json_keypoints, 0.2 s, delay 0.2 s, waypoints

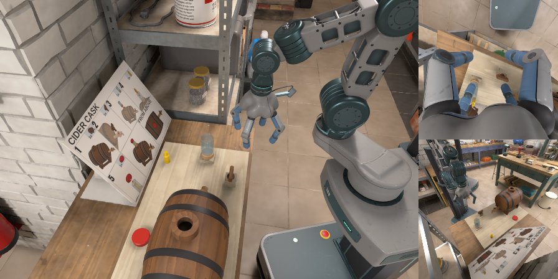R 335 -228 171, 0 0 -100, 67 74 0, 93, tips 0 -54 158, 58 0 158, 0 58 158, -58 0 158. Base. Camera 598 399 812, -13 -69 -71, -98 19 -1
{"arm": {"points": [335.1, -227.4, 290.9, 296.7, -269.6, 171.1, 373.2, -186.0, 170.8], "thumb": [0.0, -54.0, 157.7], "index": [58.1, 0.0, 157.8], "middle": [0.0, 58.3, 157.8], "ring": [-58.3, 0.0, 157.8]}, "base": [0.0, 0.0, 0.000]}

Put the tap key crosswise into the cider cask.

{"arm": {"points": [393.4, -181.7, 253.5, 359.3, -199.4, 133.5, 427.7, -163.8, 133.6], "thumb": [0.0, -34.9, 157.7], "index": [38.6, 0.0, 157.9], "middle": [0.0, 38.9, 157.9], "ring": [-38.9, 0.0, 157.9]}, "base": [0.6, 0.0, 0.000]}
